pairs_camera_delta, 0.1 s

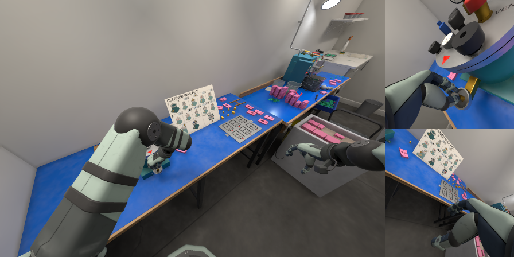R 393 128 488, 1 74 67, -9 -67 74, 65, tips 13 1 105, 20 78 106, 6 78 106, -8 34 56. L -181 190 647, -4 74 67, 96 -15 22, 4, tips 13 -29 104, 21 -45 106, 6 -47 106, -9 -36 47. Base. Camera 1501, 0 -74 -67

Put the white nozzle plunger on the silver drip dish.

R: position x=+0 y=+0 z=+0 grip=+1 thumb thumb_x=+0 thumb_y=+0 thumb_z=+0 index index_x=+0 index_y=+0 index_z=+0 middle middle_x=+0 middle_y=+0 middle_z=+0 ring ring_x=+0 ring_y=+0 ring_z=-1 | L: position x=+0 y=+1 z=+0 rotation rx=+0.0 ry=-0.2 rz=+0.2 grip=-4 thumb thumb_x=+0 thumb_y=-8 thumb_z=-2 index index_x=-1 index_y=+2 index_z=-1 middle middle_x=-1 middle_y=+6 middle_z=-3 ring ring_x=+0 ring_y=+0 ring_z=+0 | base forward=+0 left=+0 turn_left=+0.0
